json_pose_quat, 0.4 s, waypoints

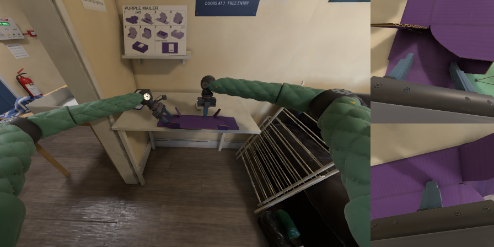R 824 -93 41, -11 -1 -99, 1 -100 1, 0. L 796 138 18, 0 -65 -76, -100 0 0, 76. Base. Camera 141 5 503, 79 4 -62, 5 -100 0
{"right": {"position": [0.824, -0.093, 0.041], "rotation": [0.003, 0.999, 0.003, -0.053], "gripper": 0.000}, "left": {"position": [0.796, 0.138, 0.018], "rotation": [0.246, 0.664, -0.661, 0.248], "gripper": 0.076}, "base": [0.000, 0.000, 0.000]}

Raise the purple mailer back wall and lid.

{"right": {"position": [0.826, -0.093, 0.024], "rotation": [0.000, 0.999, 0.002, -0.043]}, "left": {"position": [0.795, 0.137, 0.007], "rotation": [0.242, 0.670, -0.659, 0.243]}}
